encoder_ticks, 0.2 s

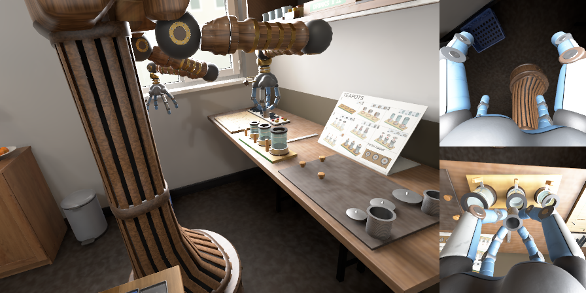R joints 19 84 -95 97 84 -86 44, 643 44 238, -1 -1 -100, 83 56 -1, 41, tips 0 -30 178, 30 0 178, 0 30 178, -30 -1 178. L joints 8 68 92 121 -69 -100 56, 267 688 208, 0 0 -100, 100 7 0, 195, tips 0 110 179, 110 0 179, 0 -110 179, -110 0 179. Torso joints 392. Base. Camera -200 -908 570, 45 80 -39, 84 -52 -12
2268,3003,967,3147,2998,1068,2548,41,0,-30,178,30,0,178,0,30,178,-30,-1,178,2138,2817,3097,3430,1261,914,2688,195,0,110,179,110,0,179,0,-110,179,-110,0,179,392,0,0,2048

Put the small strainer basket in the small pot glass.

2194,3000,977,3080,2996,1070,2554,26,0,-26,176,22,0,175,0,23,175,-22,0,174,2138,2817,3097,3430,1261,913,2688,195,0,110,179,110,0,179,0,-110,179,-110,0,179,393,0,0,2048
